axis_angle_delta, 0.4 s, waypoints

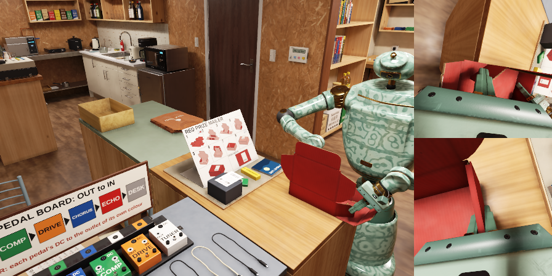R 525 -124 24, 50 6 -86, 10 -100 -1, 9. L 548 155 57, 39 -48 -79, 8 -84 54, 0. Base. Camera 1557 582 814, -53 -74 -42, -81 59 -2

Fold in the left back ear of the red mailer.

right position: 0.1 -0.1 -0.5; rotation: 0.36 -0.91 -0.21 1.2; gripper: 0.0
left position: -2.0 -4.1 -0.3; rotation: 0.98 -0.13 0.12 14.9
base: 0.0 0.0 0.0
